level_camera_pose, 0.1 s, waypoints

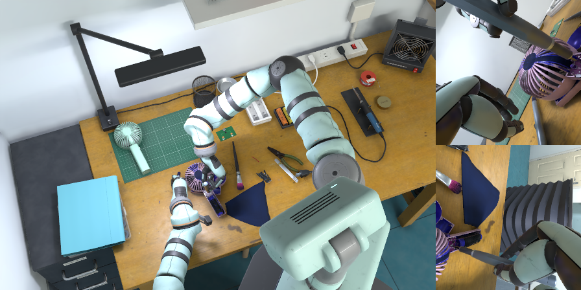R -28 1339 592, -38 84 -39, 82 12 -55, 1, tips 13 30 104, 13 50 106, 6 38 53. L -126 1406 616, -28 88 38, 5 41 -91, 9, tips 12 -29 104, 17 -50 105, 4 -50 105. Camera 1460, 0 88 48, 100 0 0
R493835398462584461582512445001t500500500i500500500m500500500 L469852404472588538505541409009t500500500i500500500m500500500

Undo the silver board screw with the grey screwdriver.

R493835398481585451596505472000t502513495i503484495m500499501 L468852404472588538505541409008i501500501
